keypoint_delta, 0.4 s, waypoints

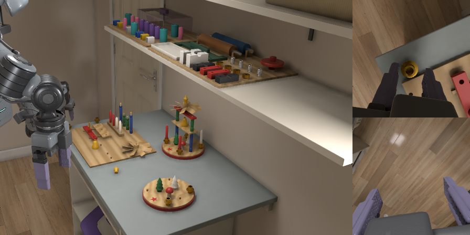R -277 540 853, 0 100 0, -23 0 -97, 94. L -580 966 2113, 3 95 30, 100 0 -8, 37. Base. Camera 1043, 2 41 91, 100 -4 0

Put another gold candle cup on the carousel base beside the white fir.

L500543502 B500500500
